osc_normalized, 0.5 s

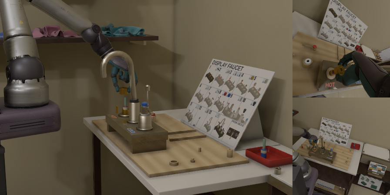R 441 29 181, 0 0 -100, 80 -60 0, 27, tips 15 25 124, 23 66 125, 6 67 126, -10 42 56, -22 41 51. Base. Camera -380 -1370 479, 54 82 -20, 84 -55 0

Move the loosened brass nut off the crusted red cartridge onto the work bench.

[-0.056, 0.485, -0.368, 0.000, 0.000, 0.000, 0.74, 0.000, 0.000, 0.000, 0.000, 0.000, 0.000, 0.000, 0.000, 0.000, -0.003, 0.009, -0.005, 0.000, 0.000, 0.000, 0.000, 0.000, 0.000]
